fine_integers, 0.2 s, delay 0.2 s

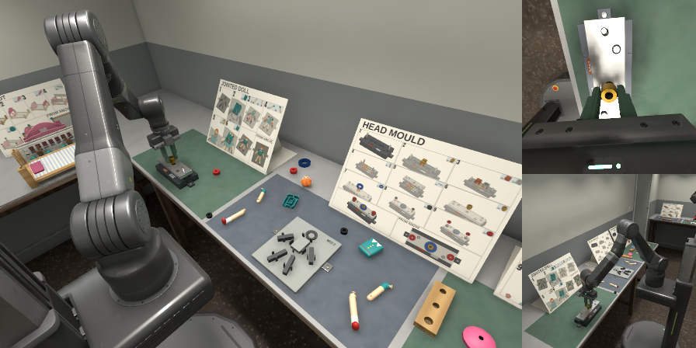R 379 450 86, 0 1 -100, 100 0 0, 25. Base. Camera 35 -532 687, 50 62 -60, 72 -69 -11
37873,45021,8637,-22143,-22171,-45,2502,0,0,0

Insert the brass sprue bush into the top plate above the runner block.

37911,45083,7775,-22135,-22172,-41,0,1,-1,0
